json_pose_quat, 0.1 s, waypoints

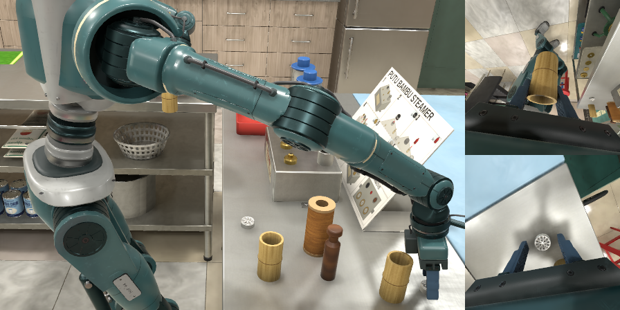R 524 -547 23, 15 -14 -98, -65 -76 1, 58. L 296 294 165, -43 -36 -83, 65 -76 0, 47. Base. Camera -168 -1010 676, 41 78 -47, 89 -45 3
{"right": {"position": [0.524, -0.547, 0.023], "rotation": [0.041, 0.934, -0.342, 0.095], "gripper": 0.058}, "left": {"position": [0.296, 0.294, 0.165], "rotation": [0.102, 0.898, 0.328, -0.275], "gripper": 0.047}, "base": [0.000, 0.000, 0.000]}

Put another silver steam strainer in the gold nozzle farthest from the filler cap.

{"right": {"position": [0.524, -0.546, 0.016], "rotation": [0.041, 0.934, -0.342, 0.096], "gripper": 0.018}, "left": {"rotation": [0.103, 0.898, 0.330, -0.273], "gripper": 0.033}, "base": [0.000, 0.000, 0.001]}
